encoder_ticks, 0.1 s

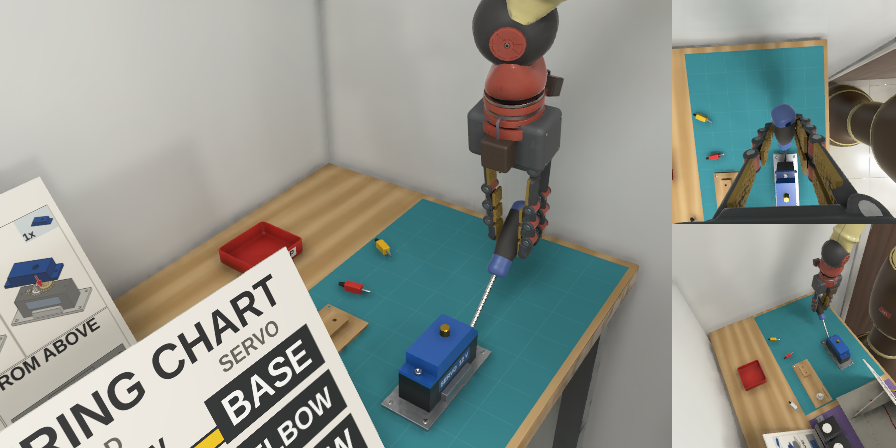R joints 10 10 37 108 -25 26 -73, 470 -132 127, -1 -18 -98, -100 9 0, 33. Torso joints 266. Camera 238 565 613, 49 -68 -55, -83 -56 -5
2165,2167,2467,3272,1766,2341,1220,33,266

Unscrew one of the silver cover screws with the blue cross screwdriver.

2156,2163,2425,3295,1916,2355,1085,28,266
